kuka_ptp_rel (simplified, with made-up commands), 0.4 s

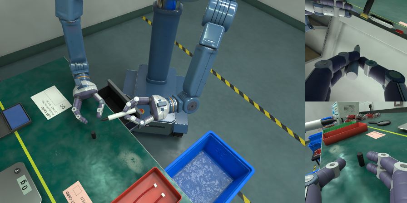R joints 93 20 88 134 -75 -77, 653 -257 805, 89 41 -21, 38 -91 -18, 36, tips 0 -27 146, 12 26 147, -12 26 147. L joints 84 -14 53 125 -75 133, 666 -121 872, 40 -91 7, 87 36 -34, 0, tips 0 11 144, 12 -2 144, -12 -10 147. Torso joints 730. Camera 1067 -61 1461, -62 3 -78, -7 99 9

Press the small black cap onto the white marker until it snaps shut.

R: PTP_REL {A1 -2.51, A2 0.38, A3 -3.67, A4 -1.24, A5 0.72, A6 -6.10}
L: PTP_REL {A1 -0.02, A2 -0.04, A3 -0.05, A4 0.01, A5 0.06, A6 0.01}
